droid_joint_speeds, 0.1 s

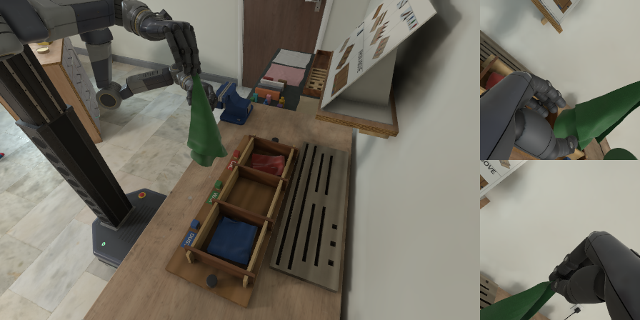R joints 1 112 -97 90 38 -99 84, 572 15 460, 57 -31 -76, 80 0 60, 0, tips 13 43 124, 20 51 126, 3 49 126, -12 47 121, -28 49 109. L joints 86 -6 -58 104 78 -65 11, 488 154 263, 31 -95 -4, -95 -31 0, 42, tips 15 -18 125, 21 -75 126, 4 -76 126, -13 -76 122, -28 -78 109. Torso joints 740. Base. Camera 851 -439 720, -23 64 -74, 94 35 1

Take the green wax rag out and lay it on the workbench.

[0.28, -0.03, 0.30, 0.19, 0.05, 0.22, -0.19, 1.00, 0.000, 0.000, 0.000, 0.000, 0.000, 0.000, 0.000, 0.000, 0.000, 0.000, 0.000, 0.000, 0.000, 0.000, 0.000, -0.04, 0.25, -0.12, -0.11, 0.23, 0.08, 0.05, 0.56, 0.000, 0.000, 0.000, 0.000, 0.000, 0.000, 0.000, 0.000, 0.000, 0.000, 0.000, 0.000, 0.000, 0.000, 0.000, -0.016, 0.000, 0.000, 0.00]
